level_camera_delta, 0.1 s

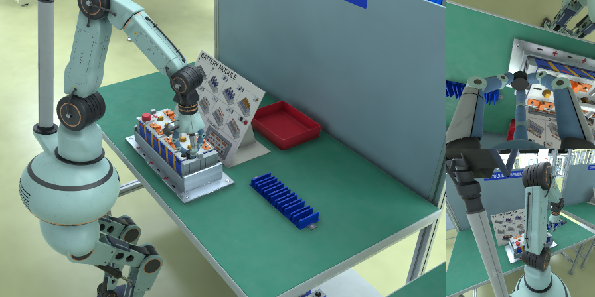R -101 984 1439, 2 100 -2, -28 2 96, 26, tips 0 -22 145, 17 11 144, -18 11 145. Base. Camera 1153, 0 56 83, 100 0 0

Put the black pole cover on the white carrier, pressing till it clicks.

R483500536501497501485t500528484i468481475m533479474 B500500500
